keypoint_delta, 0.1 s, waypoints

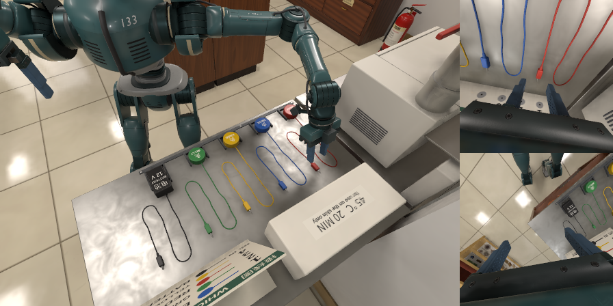R -431 313 359, 0 100 0, 100 0 6, 110. L 265 608 400, 15 96 -24, 86 -1 50, 42. Base. Camera 680, -1 83 56, 100 1 0

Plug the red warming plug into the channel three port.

R500500500 L513516500501500499502500498 B500500500
